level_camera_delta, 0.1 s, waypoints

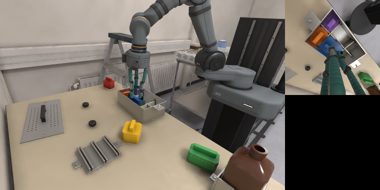R -9 323 649, -1 100 0, 80 1 60, 29. Base. Camera 409, 3 45 89, 100 -7 0

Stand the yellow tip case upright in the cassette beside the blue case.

R499485455500523500511 B501500500
